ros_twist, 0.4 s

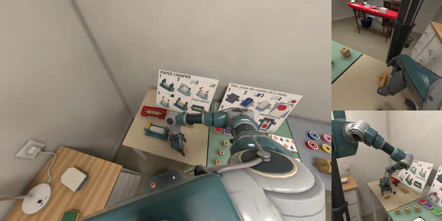R 258 -191 51, -21 -40 -89, -89 46 0, 50, tips 15 2 124, 15 91 126, 6 44 74, -10 40 66, -21 39 60. Base. Head -17 57. Camera 120 -24 779, 52 -15 -84, -29 -96 0

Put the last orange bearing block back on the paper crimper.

twist: {linear: {x: 0.000, y: -0.002, z: -0.013}, angular: {x: 0.00, y: 0.00, z: 0.00}}
gripper: {position: 0.050}
thumb: {thumb_x: 0.000, thumb_y: 0.000, thumb_z: 0.000}
index: {index_x: 0.000, index_y: 0.000, index_z: 0.000}
middle: {middle_x: 0.000, middle_y: 0.000, middle_z: 0.000}
ring: {ring_x: 0.000, ring_y: 0.000, ring_z: 0.000}
little: {little_x: 0.000, little_y: 0.000, little_z: 0.000}
cmd_vel: {linear: {x: 0.000, y: 0.000}, angular: {z: 0.000}}
head: {pan: 0.00, tilt: 0.00}
